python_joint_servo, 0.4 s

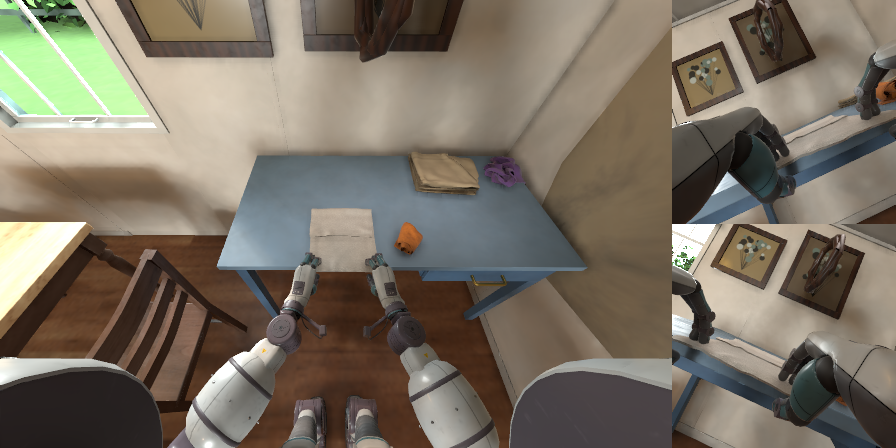R joints -20 18 -17 115 -68 -13 86, 464 -123 801, 67 21 -71, 73 0 69, 33, tips 22 33 153, 30 84 154, 6 88 154. L joints -14 23 -29 114 -71 -24 91, 467 72 801, 67 -21 -71, -72 1 -69, 35, tips 21 -31 153, 30 -85 154, 6 -87 154. Torso joints 570. Base. Head 0 52. Camera 100 0 1543, 61 0 -79, 0 -100 0
right.servo_j([-0.350, 0.317, -0.292, 2.006, -1.181, -0.230, 1.502])
right.gripper.move(0.033)
right.move_thumb(0.022, 0.033, 0.153)
right.move_index(0.030, 0.084, 0.154)
right.move_middle(0.006, 0.088, 0.154)
left.servo_j([-0.249, 0.398, -0.500, 1.991, -1.246, -0.427, 1.597])
left.gripper.move(0.035)
left.move_thumb(0.021, -0.031, 0.153)
left.move_index(0.030, -0.085, 0.154)
left.move_middle(0.006, -0.087, 0.154)
torso.move(0.570)
base.move(0.000, 0.000, 0.000)
head.move(0.001, 0.908)

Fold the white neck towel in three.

right.servo_j([-0.356, 0.289, -0.282, 1.956, -1.743, -0.212, 2.029])
right.gripper.move(0.031)
right.move_thumb(0.021, 0.032, 0.154)
right.move_middle(0.006, 0.086, 0.154)
left.servo_j([-0.273, 0.354, -0.469, 1.940, -1.605, -0.385, 1.899])
left.gripper.move(0.030)
left.move_thumb(0.022, -0.034, 0.153)
left.move_index(0.030, -0.082, 0.154)
left.move_middle(0.006, -0.086, 0.154)
head.move(0.003, 0.909)
